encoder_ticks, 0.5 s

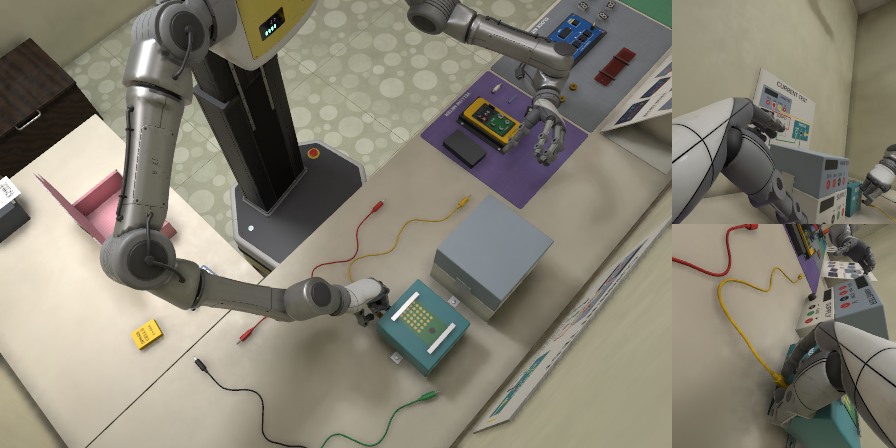R joints 35 66 -83 88 -22 7 42, 574 -325 32, 44 -8 -89, 19 98 0, 7, tips 17 35 122, 20 68 122, 7 49 68, -11 46 61. L joints 27 19 5 61 117 -76 -50, 652 155 167, -10 -95 -30, -68 29 -67, 104, tips 9 10 133, 25 -112 135, 6 -113 135, -11 -113 131. Torso joints 864. Camera 758 -590 1234, -30 30 -91, 81 59 -7
2449,2800,1105,3052,1803,2123,2527,7,17,35,122,20,68,122,7,49,68,-11,46,61,2350,2269,2102,2741,3377,1178,1478,104,9,10,133,25,-112,135,6,-113,135,-11,-113,131,864

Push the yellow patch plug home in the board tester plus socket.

2338,2780,1233,3069,1753,2095,2432,7,17,34,122,19,68,123,7,47,79,-11,44,70,2350,2269,2102,2742,3377,1179,1478,104,9,10,133,25,-112,135,7,-113,135,-11,-113,131,864
